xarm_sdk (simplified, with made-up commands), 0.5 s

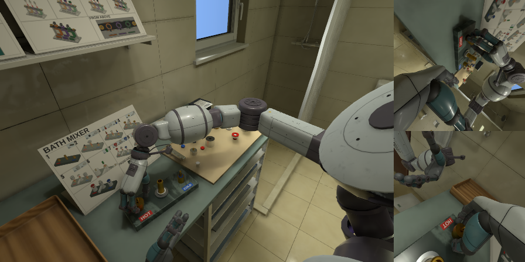R 718 182 872, 0 0 -100, -28 96 0, 43, tips 21 26 153, 33 89 155, 9 90 155. L 503 178 973, 7 -85 52, -45 44 78, 119, tips 21 14 152, 30 -130 154, 6 -130 154. Base. Camera 236 388 1504, 56 -61 -56, -75 -67 -1
right.set_servo_cartesian([717.6, 182.3, 871.8, 180.0, 0.0, -163.8])
right.set_gripper_position(311)
right.move_thumb(21.4, 25.9, 153.2)
right.move_index(33.3, 89.5, 154.7)
right.move_middle(9.3, 90.1, 154.9)
left.set_servo_cartesian([503.0, 178.1, 972.5, 56.1, -20.3, 17.9])
left.set_gripper_position(850)
left.move_thumb(21.4, 13.6, 151.9)
left.move_index(29.9, -129.6, 153.6)
left.move_middle(5.8, -130.1, 154.5)
base.move(0.0, 0.0, 0.0)

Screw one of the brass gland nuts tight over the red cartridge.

right.set_servo_cartesian([720.1, 182.0, 871.1, 179.7, -0.1, -102.6])
right.move_thumb(21.6, 26.0, 153.2)
right.move_middle(9.3, 90.7, 154.9)
left.set_servo_cartesian([503.0, 178.3, 972.1, 56.1, -20.3, 17.9])
left.move_thumb(21.4, 13.5, 151.9)
base.move(0.0, -0.2, 0.0)
